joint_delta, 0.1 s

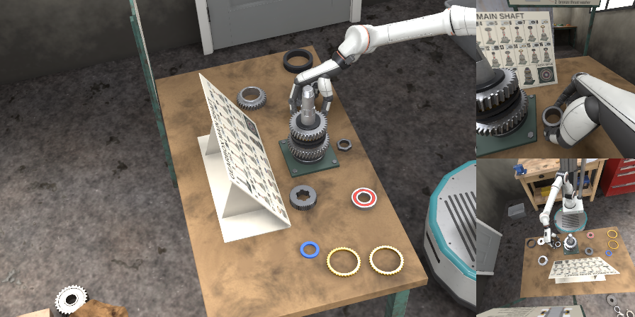R joints 28 22 91 41 44 -37, 749 -168 32, 24 52 -82, 91 -42 0, 34, tips 21 28 176, 20 101 178, 9 64 89, -15 61 80, -31 60 72. Torso joints 237. Camera 1065 1255 1510, -4 -66 -75, -98 15 -9

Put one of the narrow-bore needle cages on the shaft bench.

R500499500497500503484t503532492i505467490m500500500r500500500l501500500
